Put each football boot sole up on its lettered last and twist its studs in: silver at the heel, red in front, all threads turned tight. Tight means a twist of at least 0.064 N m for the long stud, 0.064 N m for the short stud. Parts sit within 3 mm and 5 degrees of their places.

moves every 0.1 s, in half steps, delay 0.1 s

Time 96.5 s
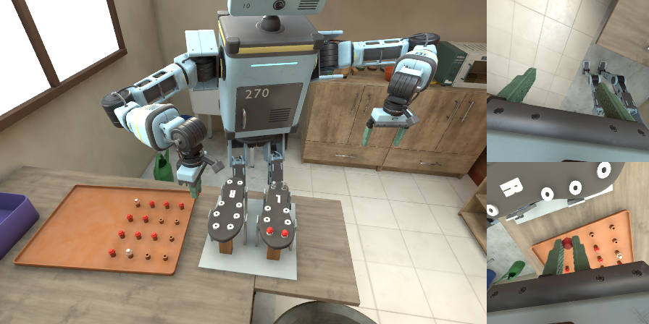C538 R471646394500600500488500401016e408600437 L620632444500600500400500499100e663569508

R580500480500464500500e563500455
R580500480500464500500
R580502480500464500500
R578498479498464499500
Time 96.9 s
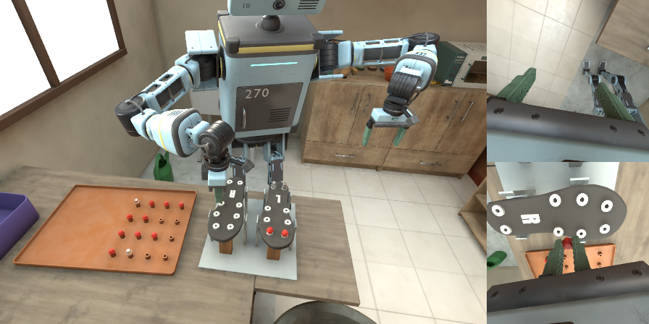C538 R487646390500600501513501401016e423600428 L620632444500600500400500499100e663569508

R577500480498464499500
R577502480501464498500
R578500479501462498500
R580500480498462499500
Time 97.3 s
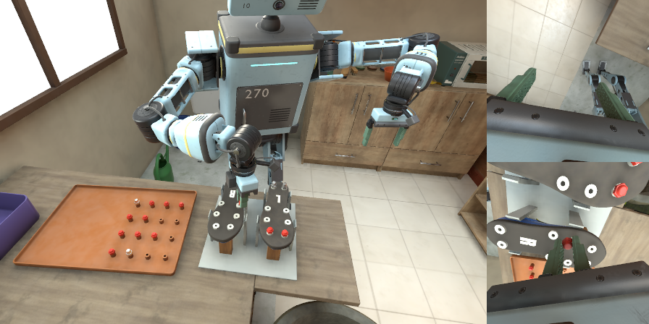C538 R504646385500600501540501408016e440600422 L620632444500600500400500499100e663569508

R579500481498464499500
R577500480500464500500
R578498479500464500500
R577500480498466499500
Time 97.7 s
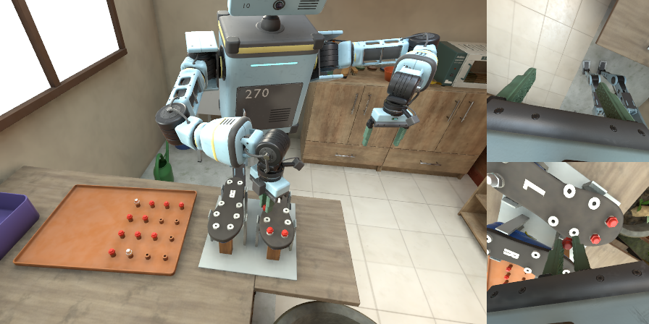C538 R522646381500600501565501424016e458599419 L620632444500600500400500499100e663569508

R562500484498472499500
R544498488500480500500
R525498494500488500500
R510500497
